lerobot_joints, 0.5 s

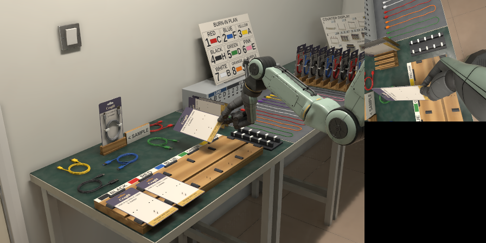R joints -3 16 96 4 -86 123, 700 74 122, 60 59 -54, -8 -63 -77, 0, tips 19 49 148, 22 63 150, 8 54 76, -14 51 68. Torso joints 732. Base. Camera -435 910 679, 80 -47 -37, -52 -85 -4
{"j1.pos": -3.0, "j2.pos": 15.9, "j3.pos": 95.7, "j4.pos": 4.1, "j5.pos": -85.9, "j6.pos": 122.8, "grip.pos": 0, "thumb_x.pos": 19.3, "thumb_y.pos": 48.8, "thumb_z.pos": 147.9, "index_x.pos": 22.3, "index_y.pos": 62.7, "index_z.pos": 149.7, "middle_x.pos": 8.2, "middle_y.pos": 54.3, "middle_z.pos": 75.7, "ring_x.pos": -13.5, "ring_y.pos": 51.3, "ring_z.pos": 67.5, "t1.pos": 731.8, "forward.pos": 0.0, "left.pos": 0.0, "turn_left.pos": 0.0}

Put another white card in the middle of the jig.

{"j1.pos": -0.7, "j2.pos": 5.9, "j3.pos": 102.8, "j4.pos": 24.8, "j5.pos": -87.2, "j6.pos": 126.6, "grip.pos": 0, "thumb_x.pos": 20.7, "thumb_y.pos": 61.9, "thumb_z.pos": 143.3, "index_x.pos": 24.3, "index_y.pos": 50.0, "index_z.pos": 144.9, "middle_x.pos": 8.2, "middle_y.pos": 53.4, "middle_z.pos": 76.2, "ring_x.pos": -13.5, "ring_y.pos": 50.9, "ring_z.pos": 67.8, "t1.pos": 731.8, "forward.pos": 0.0, "left.pos": 0.0, "turn_left.pos": 0.0}
